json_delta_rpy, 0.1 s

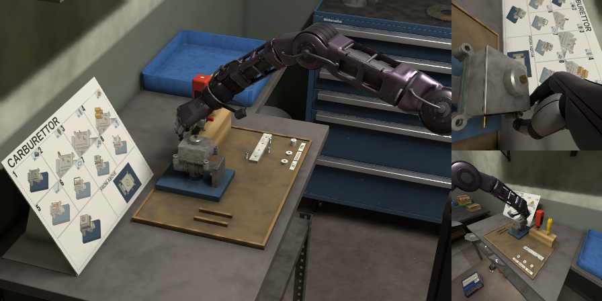R 21 -781 1019, -18 -31 -93, 80 -59 4, 6, tips 13 26 104, 13 52 105, 6 36 61, -8 34 54, -18 33 49. Base. Camera 1495 -35 2002, -78 -34 -53, -40 91 1

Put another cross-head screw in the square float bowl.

{"arm": {"position": {"x": 0.2, "y": 0.0, "z": 4.6}}}
